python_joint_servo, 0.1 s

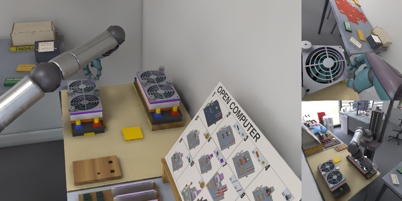R joints -12 64 42 26 0 98 -91, 595 322 97, 0 0 -100, -57 82 0, 23, tips 15 28 124, 23 66 125, 7 65 126, -10 40 66, -21 40 59. Torso joints 501. Base. Camera 245 -1001 848, 36 76 -54, 91 -41 2
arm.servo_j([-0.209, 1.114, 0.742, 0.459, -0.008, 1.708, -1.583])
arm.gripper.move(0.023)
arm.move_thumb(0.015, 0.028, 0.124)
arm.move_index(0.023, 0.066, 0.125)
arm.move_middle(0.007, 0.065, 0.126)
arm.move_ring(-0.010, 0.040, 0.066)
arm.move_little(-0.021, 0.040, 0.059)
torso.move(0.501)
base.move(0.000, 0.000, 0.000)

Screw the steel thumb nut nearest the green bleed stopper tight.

arm.servo_j([-0.162, 1.061, 0.742, 0.580, 0.010, 1.593, -1.520])
arm.gripper.move(0.003)
arm.move_thumb(0.015, 0.031, 0.124)
arm.move_index(0.023, 0.059, 0.125)
arm.move_middle(0.007, 0.062, 0.125)
